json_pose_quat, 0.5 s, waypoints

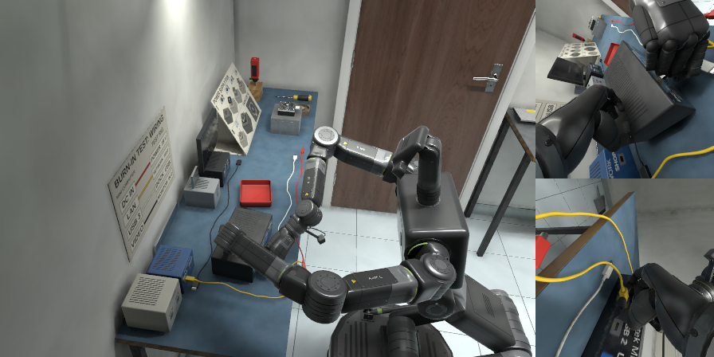R 550 90 37, 71 -5 -70, 7 100 0, 4, tips 21 33 107, 18 58 109, 6 45 62, -10 43 56, -22 42 51. L 661 114 83, 34 -5 -94, 11 99 -1, 11, tips 17 -28 106, 17 -66 108, 6 -44 74, -10 -40 66, -22 -39 59. Base. Camera 415 1005 1112, 11 -78 -62, -99 -15 2
{"right": {"position": [0.550, 0.090, 0.037], "rotation": [0.388, 0.033, 0.921, -0.013], "gripper": 0.004, "thumb": [0.021, 0.033, 0.107], "index": [0.018, 0.058, 0.109], "middle": [0.006, 0.045, 0.062], "ring": [-0.010, 0.043, 0.056], "little": [-0.022, 0.042, 0.051]}, "left": {"position": [0.661, 0.114, 0.083], "rotation": [0.174, 0.054, 0.983, -0.015], "gripper": 0.011, "thumb": [0.017, -0.028, 0.106], "index": [0.017, -0.066, 0.108], "middle": [0.006, -0.044, 0.074], "ring": [-0.010, -0.040, 0.066], "little": [-0.022, -0.039, 0.059]}, "base": [0.000, 0.000, 0.000]}

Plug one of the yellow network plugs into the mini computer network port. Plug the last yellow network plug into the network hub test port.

{"right": {"position": [0.546, 0.089, 0.034], "gripper": 0.000, "thumb": [0.022, 0.052, 0.095], "index": [0.022, 0.041, 0.098], "middle": [0.006, 0.045, 0.063], "ring": [-0.010, 0.044, 0.055], "little": [-0.022, 0.042, 0.050]}, "left": {"position": [0.661, 0.115, 0.076], "rotation": [0.173, 0.056, 0.983, -0.010], "gripper": 0.014, "thumb": [0.017, -0.028, 0.107], "index": [0.016, -0.070, 0.111], "middle": [0.006, -0.044, 0.073], "ring": [-0.010, -0.040, 0.065], "little": [-0.021, -0.039, 0.059]}}
